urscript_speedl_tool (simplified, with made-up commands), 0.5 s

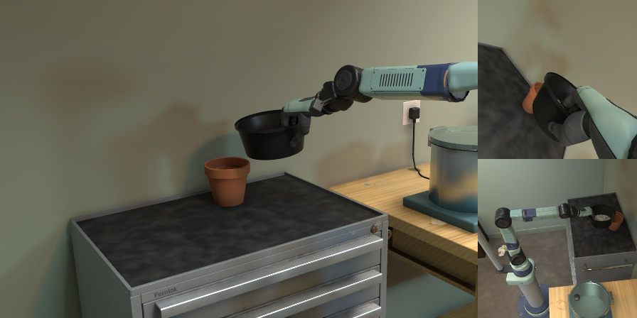R 110 367 1410, -21 92 32, -74 -36 57, 0, tips 17 37 123, 21 51 125, 6 48 124, -13 47 121, -26 51 109. Camera 571, -1 28 96, 100 4 0

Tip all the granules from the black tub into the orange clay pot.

speedl(in_tool([-0.036, 0.092, 0.016, 0.24, -0.58, -0.26]), a=5)
rq_move(255)
set_thumb([-0.002, 0.000, 0.002])
set_index([0.000, 0.000, 0.000])
set_middle([0.000, 0.000, 0.000])
set_ring([0.000, 0.000, 0.000])
set_little([-0.001, 0.002, 0.002])
